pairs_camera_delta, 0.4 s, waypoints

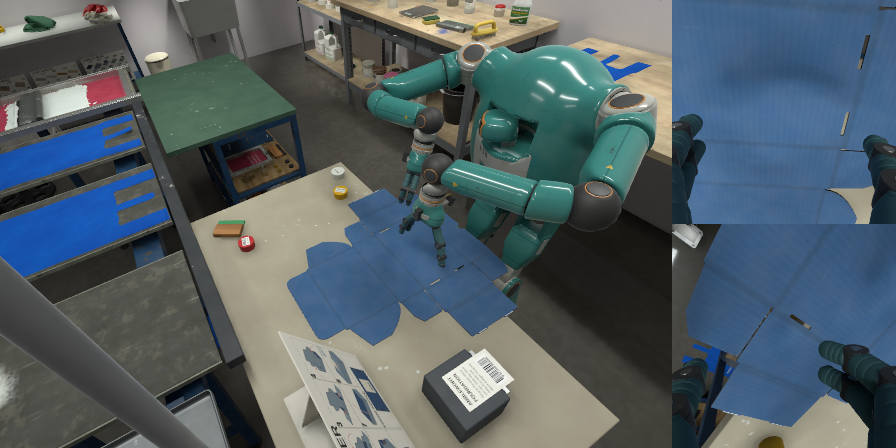R 222 -91 1140, -14 80 58, -36 50 -78, 92, tips 0 -73 146, 12 36 147, -12 36 147. L 231 53 990, 1 75 66, 50 57 -65, 126, tips 0 75 145, 12 -74 147, -12 -74 147. Base. Camera 817, -9 -72 -69

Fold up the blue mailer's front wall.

R: position x=+67 y=-3 z=+1 rotation rx=-3.2 ry=+21.7 rz=+15.5 grip=-27 thumb thumb_x=+0 thumb_y=+24 thumb_z=-1 index index_x=+0 index_y=-5 index_z=-1 middle middle_x=+0 middle_y=-5 middle_z=-1 | L: position x=+1 y=+1 z=+1 rotation rx=+0.1 ry=+0.3 rz=-0.1 thumb thumb_x=+0 thumb_y=-1 thumb_z=+0 | base forward=+0 left=+0 turn_left=+0.0
